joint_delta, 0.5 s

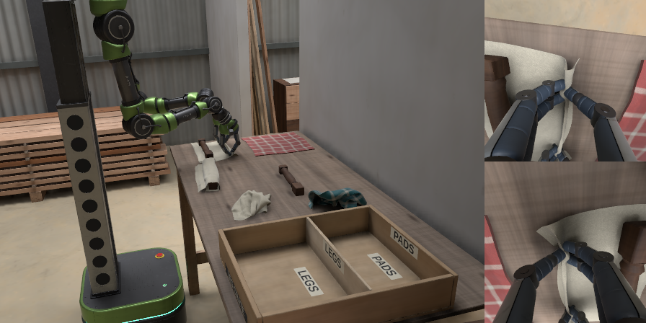R joints -20 1 98 -15 -62 -157, 517 -85 17, 0 0 -100, -100 0 0, 0, tips 0 -7 145, 12 5 147, -12 7 147. L joints -22 2 97 -16 -62 -155, 519 74 17, 0 0 -100, 100 0 0, 0, tips 0 6 146, 12 -6 147, -12 -7 147. Torso joints 704. Base. Camera 104 -1969 685, 23 91 -35, 97 -26 -4

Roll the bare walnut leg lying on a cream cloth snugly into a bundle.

R489476558485487505500t500507497i500495498m500494498 L488476558486488508500t500493497i500505498m500506498 B500500500
